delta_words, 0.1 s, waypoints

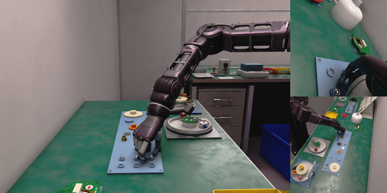R 13 323 591, 0 100 0, -63 0 -78, 11, tips 15 23 91, 15 56 92, 6 36 62, -8 34 55, -18 33 50. Base. Camera 332, 0 24 97, 100 1 0

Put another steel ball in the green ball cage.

R right 0 tipaway 0 close 5t500505500i500495500m500500500r500500499l500500500 B500500500
